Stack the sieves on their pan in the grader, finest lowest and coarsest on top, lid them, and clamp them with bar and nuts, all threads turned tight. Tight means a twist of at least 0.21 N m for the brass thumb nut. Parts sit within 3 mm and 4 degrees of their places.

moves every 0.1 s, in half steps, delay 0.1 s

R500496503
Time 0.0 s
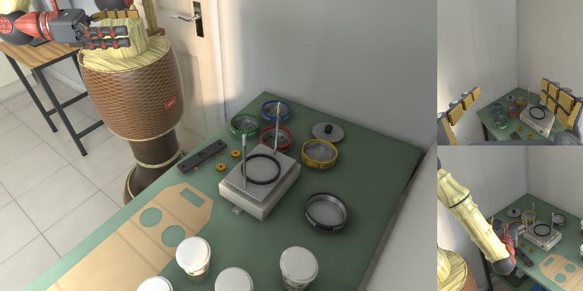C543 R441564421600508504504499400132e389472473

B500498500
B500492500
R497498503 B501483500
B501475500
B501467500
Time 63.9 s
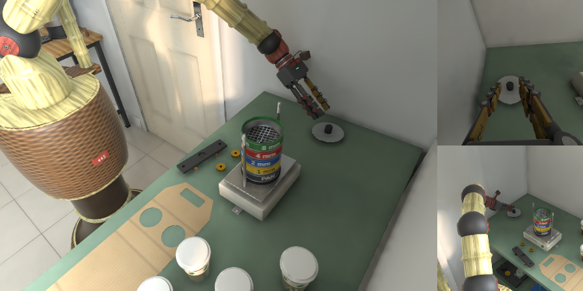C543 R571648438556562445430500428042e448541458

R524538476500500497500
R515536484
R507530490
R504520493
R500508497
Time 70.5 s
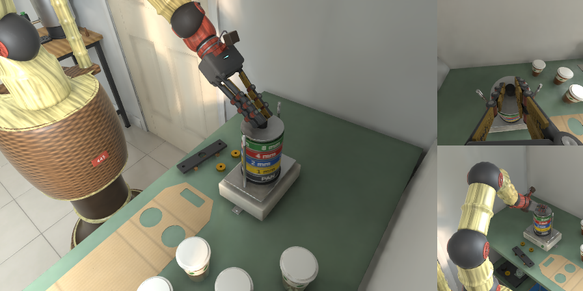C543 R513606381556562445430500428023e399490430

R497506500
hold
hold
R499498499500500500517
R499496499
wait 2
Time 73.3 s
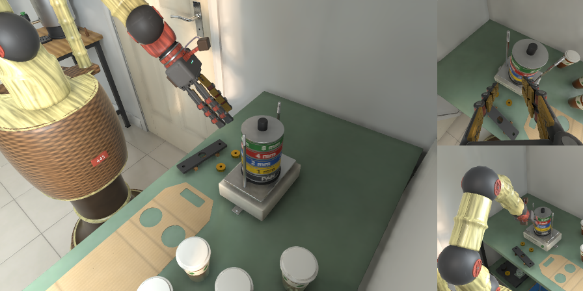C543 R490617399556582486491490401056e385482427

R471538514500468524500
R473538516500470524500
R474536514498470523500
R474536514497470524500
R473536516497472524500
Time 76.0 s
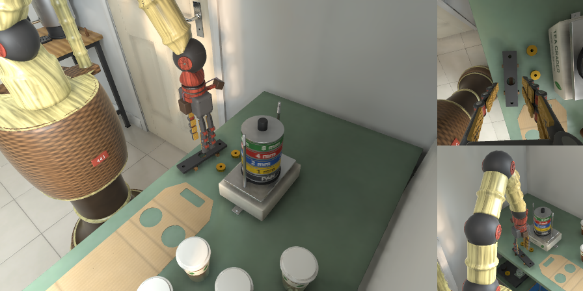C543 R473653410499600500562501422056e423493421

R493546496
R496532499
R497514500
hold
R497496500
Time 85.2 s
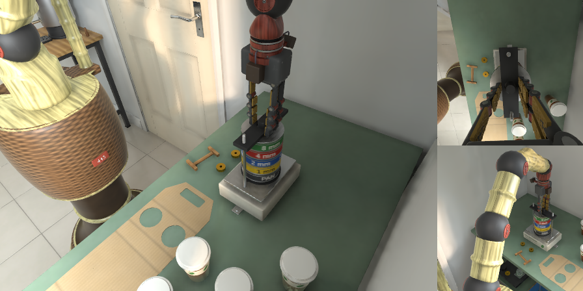C543 R515609380500600500576500435039e425493411

hold
hold
hold
hold
hold
R497474500
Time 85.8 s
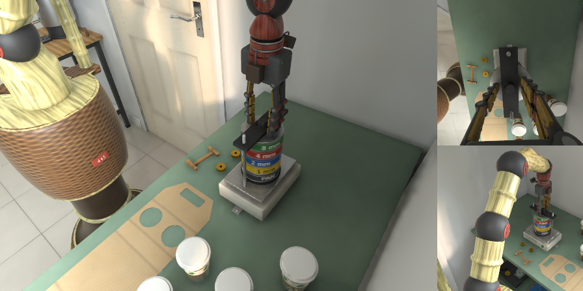C543 R515609380500600500576500435052e425493411

R496452502500496500508
R488442508500484497500
R477450514500470500500
R467464522500462500500
R463480526500460500500
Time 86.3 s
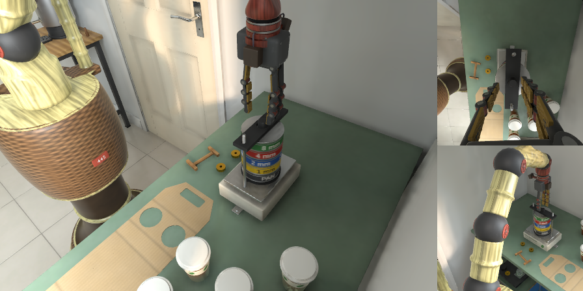C543 R512599382501600500585499447053e419486414

R461494529501462501500
R462496528501462501500
R463502523501460501500
R464506522500460500500
R466512520500462500500
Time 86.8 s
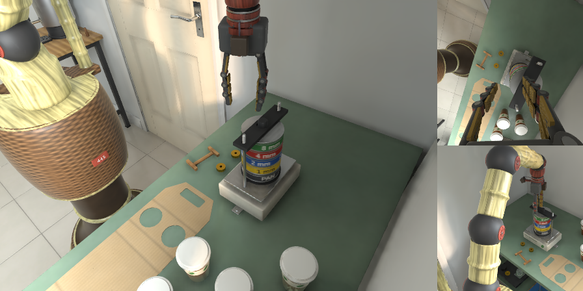C543 R504598388501600500597499477060e413482417

R470514519500462500500
R471518517501460501500
R474520514501460501500
R475522513500460500500
R477522511500462500500
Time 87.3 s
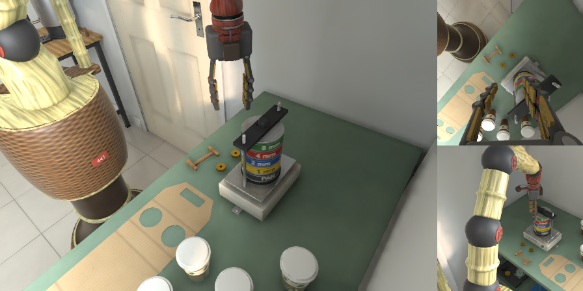C543 R497603393500600500599500513060e410480419

R478524510500462500500
R481526510500462500500
R483528507500460500500
R486528504501460499500
R486532504503462500500
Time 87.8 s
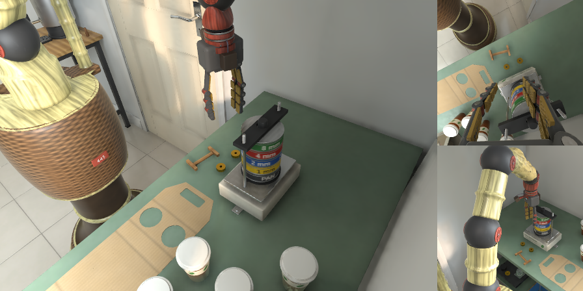C543 R492611396500600499588500548060e409480420

R489530503500462500500
R489530503500460500500
R489530503500460500500
R487532502500462500500
R490532502500462500500
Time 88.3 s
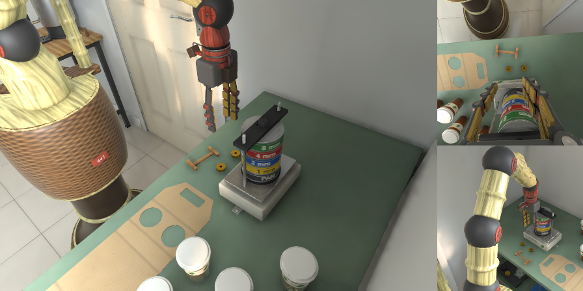C543 R489621397500600500562500578060e413483419

R492532500501460499500
R492532500501460499500
R492534500500462500500
R492536500499462499500
R494536500499460499500
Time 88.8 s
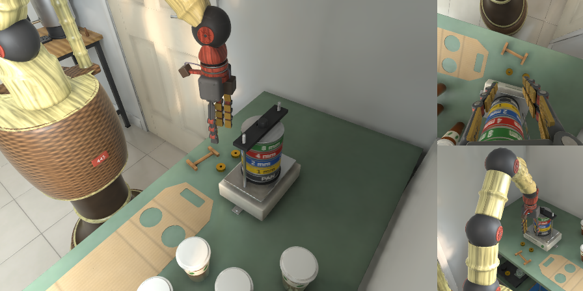C543 R488631397500600500531500595060e417487418

R493538499501460499500
R493540499501462499500
R493542499500462500500
R493542499500462500500
R493544499500466500500
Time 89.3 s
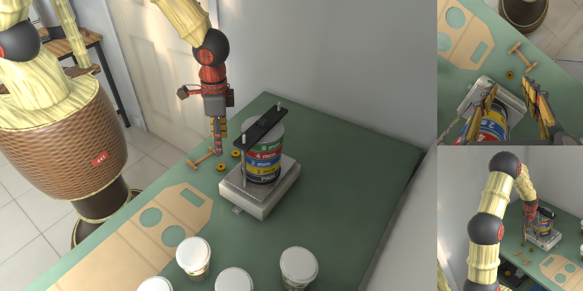C543 R487642397500600500495500600060e423493416

R493536499501474499500
R496526499500480497500
R496512499
R497502500500496500500
R497496500500500500500
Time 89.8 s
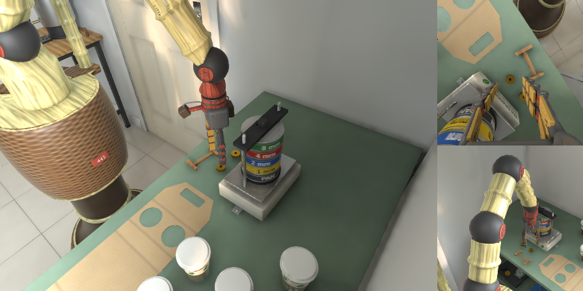C543 R486650397500600500476500597060e425497415

hold
hold
R499516499500500500485
R500536500
R499552501
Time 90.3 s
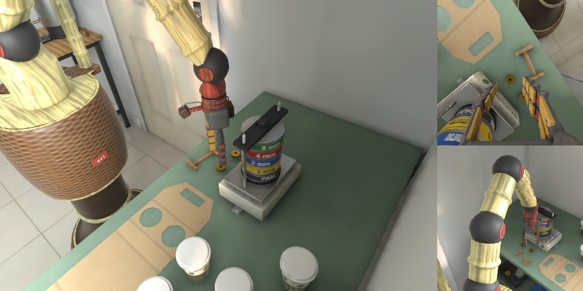C543 R486653397500600500476500597060e428499414

R500554500
R496546499
R496530499
R497512500
R497502500
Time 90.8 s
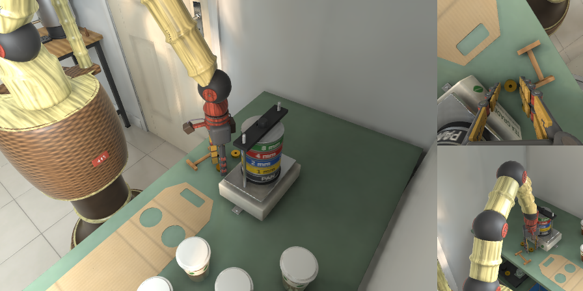C543 R487665397500600500476500597045e433507413

hold
hold
R497496500500500500472
hold
hold
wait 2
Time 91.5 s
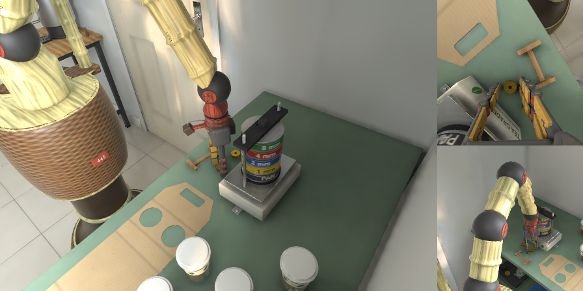C543 R487665397500600500476500597044e433507413

hold
hold
hold
hold
hold
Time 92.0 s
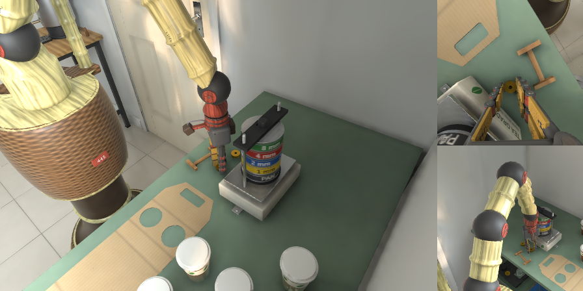C543 R487665397500600500476500597028e433507413

R497476500
R500452500500496500500
R509426502501484499500
R515414508500472500500
R523412510500464500500
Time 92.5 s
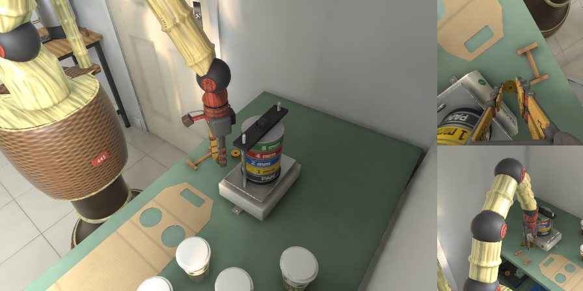C543 R488655397501600500469500595028e429501414

R526418513500462500500
R528426511501462501500
R529430513501462501500
R528434511500464500500
R528436511500464500500
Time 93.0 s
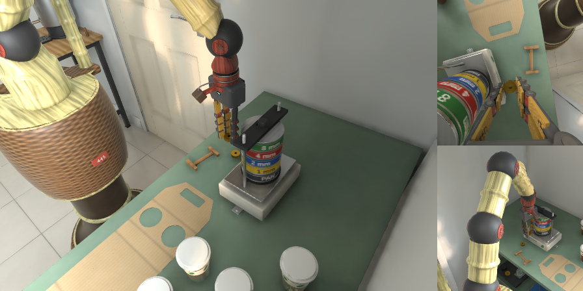C543 R495635401500600500438500579028e423492419

R528436511500462500500
R528438511500462500500
R528438511500462500500
R532438510501464499500
R534438507501464499500
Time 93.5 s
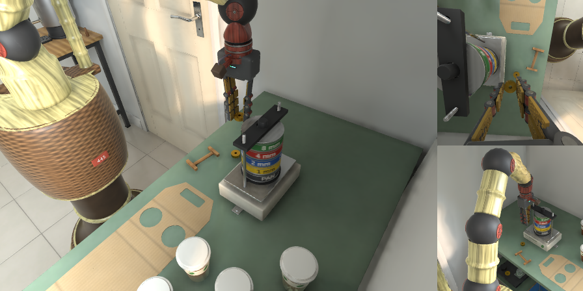C543 R504617404500600500414501550028e420487422

R537440504500462500500
R545442500500462500500
R551444494501464501500
R557450487500466500500
R560458478501468499500
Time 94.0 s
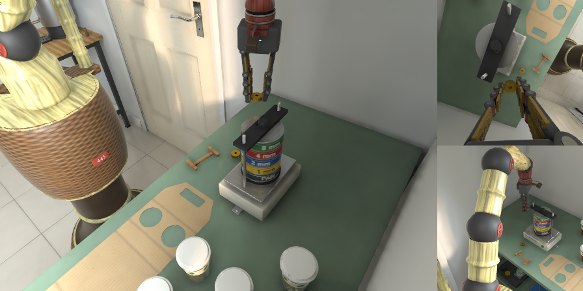C543 R516604404500600500402500522028e422488423

R551470476501474499500
R540480477501482499500
R519490488
R504492496499498499500
hold
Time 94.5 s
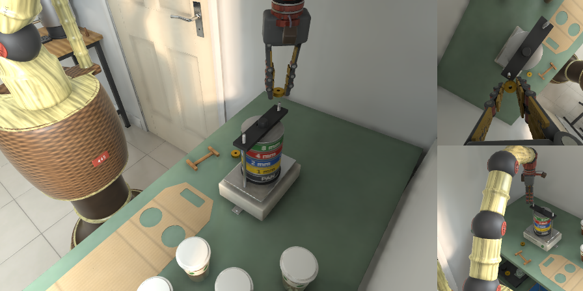C543 R527599399500600500400500505028e429494420

hold
hold
R497498495
R498498490
R498498487
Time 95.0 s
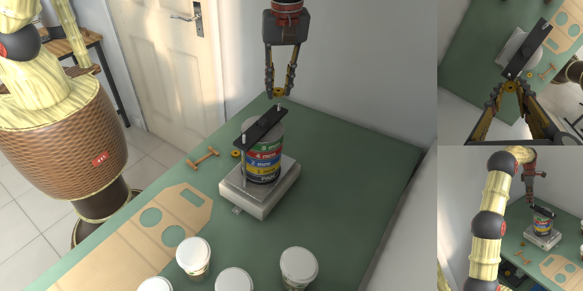C543 R527599398500600500400500505028e429494420

R498498487
R497498489
R497498489
R497500489
R497502492
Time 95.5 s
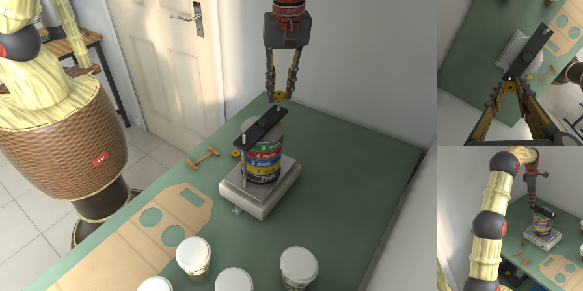C543 R527600395500600500400500505028e430495418

R497504495
R497506497
R496506499
R497508500
R497508500
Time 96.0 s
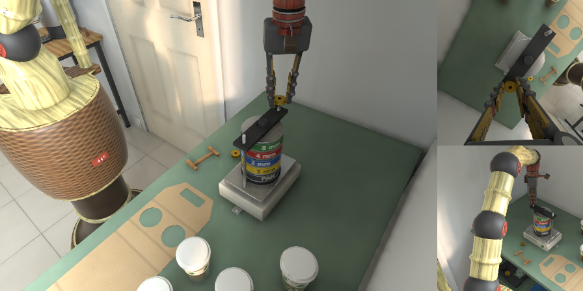C543 R527602394500600500400500505028e430496418

R497508500
R496506502
R494506500
R497508500
R497508500
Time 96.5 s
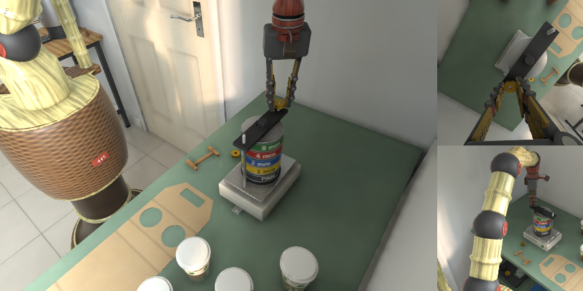C543 R527606394500600499400500505028e431497418

R497496500500500500500
hold
hold
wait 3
R496496502501542499500
R496496502500586500500
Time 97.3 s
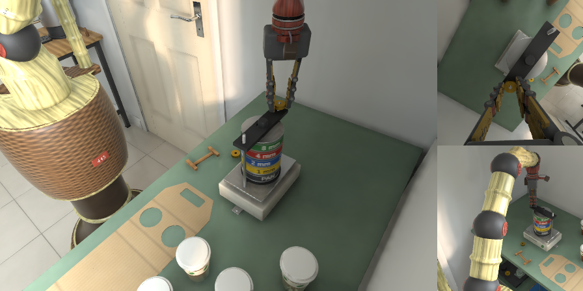C543 R527606394500600499400500505028e431497418

R496496502500606500500
R496496502500608500500
R496496502500608500500
R496496502500608500500
R496496502500608500500
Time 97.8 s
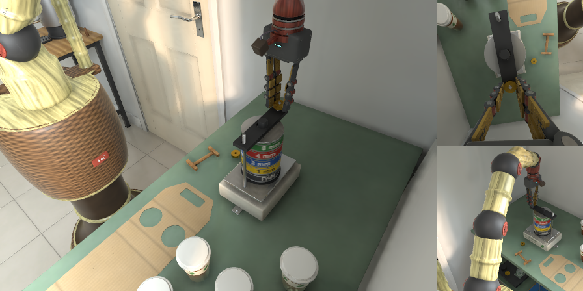C543 R527606394500600500440500580028e431497418

R496496502499608499500
R496496502499608499500
R496496502499608499500
R496496502500608500500
R497496503500608500500
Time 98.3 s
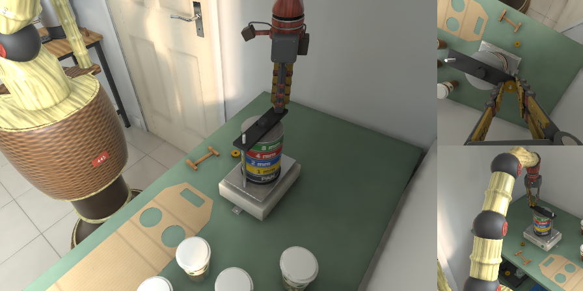C543 R527606394500600500542500591028e431497418

R497496503500608500500
R497496503500608500500
R497496503500608500500
R497496503500608500500
R497496503500608500500
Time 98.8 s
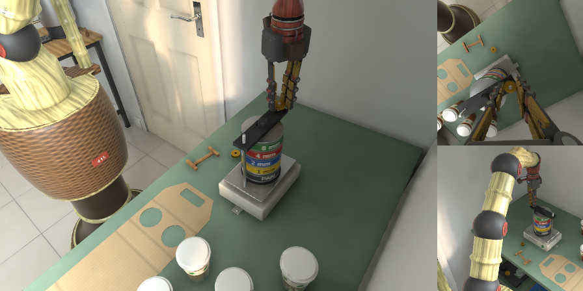C543 R527606394500600500597500525028e431497418

R497496503500608500500
R497496503500608500500
R497496503500608500500
R499496501500608500500
R499496501500608500510
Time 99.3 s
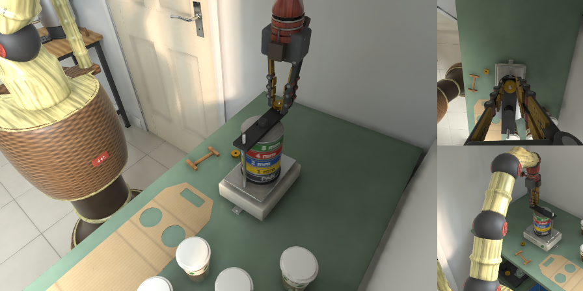C543 R527606394500600500568500427028e431498418

R499496501499608499500
R497496500499600499500
R497496500500564500500
R496498499500526500500
hold
